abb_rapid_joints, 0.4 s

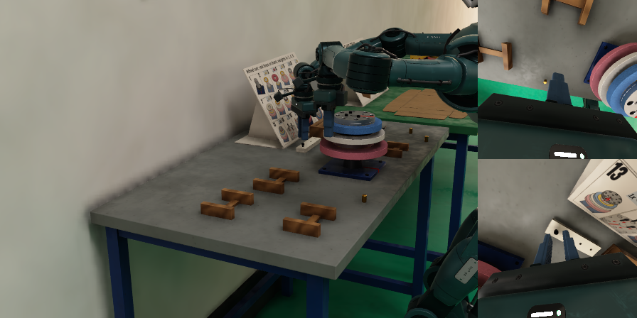R joints 92 4 -117 45 -69 72 -7, 605 -77 55, 1 0 -100, 70 -72 1, 22. L joints 105 60 -101 118 -82 89 58, 394 245 172, 0 1 -100, 1 -100 -1, 0. Torso joints 420. Base. Camera -166 1730 620, 47 -83 -31, -88 -48 -3
T_ROB_R: MoveAbsJ [91.7,4.5,-117.0,44.9,-69.4,72.1,-7.3], vmax, fine, tool0;
T_ROB_R: g_MoveTo 21.6;
T_ROB_L: MoveAbsJ [105.2,59.8,-101.2,118.4,-82.3,88.5,58.2], vmax, fine, tool0;
T_ROB_L: g_MoveTo 0.0;
Set_torso [420.4];
Set_base [0.0,0.0,0.0];

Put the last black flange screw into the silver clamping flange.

T_ROB_R: MoveAbsJ [90.9,3.9,-117.2,44.2,-69.6,71.7,-7.5], vmax, fine, tool0;
T_ROB_L: g_MoveTo 1.1;
Set_base [0.0,0.2,0.0];
